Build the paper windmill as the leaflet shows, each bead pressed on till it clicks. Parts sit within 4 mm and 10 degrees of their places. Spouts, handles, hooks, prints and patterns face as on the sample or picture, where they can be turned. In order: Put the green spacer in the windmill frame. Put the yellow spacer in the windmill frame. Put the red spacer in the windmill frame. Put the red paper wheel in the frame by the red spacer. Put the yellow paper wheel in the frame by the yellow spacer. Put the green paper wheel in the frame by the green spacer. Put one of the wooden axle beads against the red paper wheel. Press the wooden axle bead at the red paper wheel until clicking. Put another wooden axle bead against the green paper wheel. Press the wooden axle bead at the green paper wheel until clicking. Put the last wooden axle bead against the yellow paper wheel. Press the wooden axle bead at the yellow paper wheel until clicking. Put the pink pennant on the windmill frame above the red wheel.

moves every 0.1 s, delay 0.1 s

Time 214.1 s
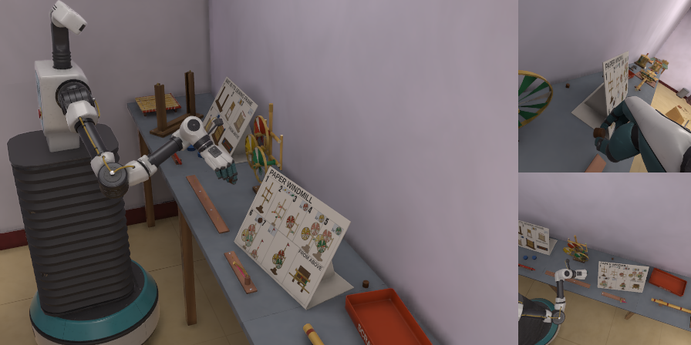C528 R477739690531595508565485425005t515533624i515561625m506545563r490543556l478542551e381730668

R502476541516509484500
R502476541516509483500
R501477541516509483500
R501477541516509483500
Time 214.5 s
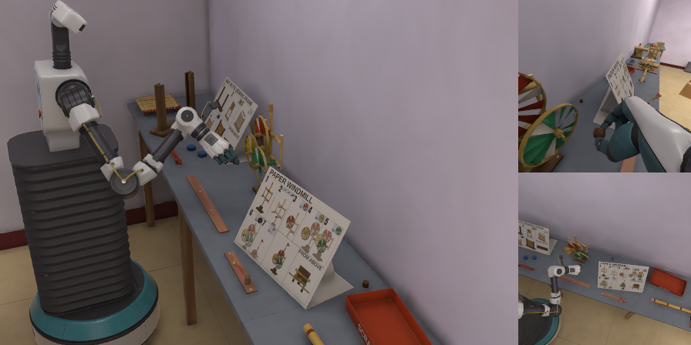C528 R479729707553582523552490415005t515533624i515561625m506545563r490543556l478542551e385744688

R503477543516509483500
R510480541513508486500
R518484536509506490500
R521490526505503494500
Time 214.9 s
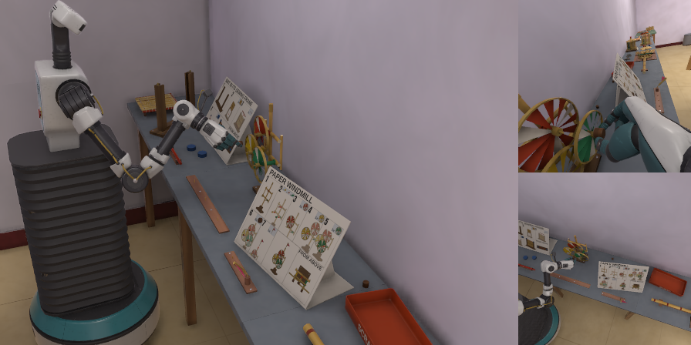C528 R483720723573562530539498408005t515533624i515561625m506545563r490543556l478542551e388752716

R519495516
R511498507
hold
R499498501
